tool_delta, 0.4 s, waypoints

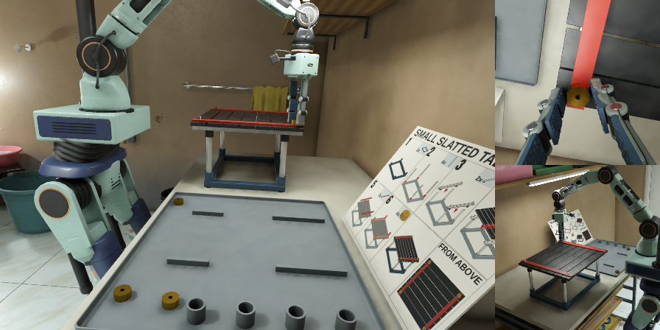R 156 114 940, 0 100 0, -40 0 91, 35. Base. Camera 362, 1 28 96, 100 -5 0

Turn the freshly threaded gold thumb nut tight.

R499500500500500444500 B500500500
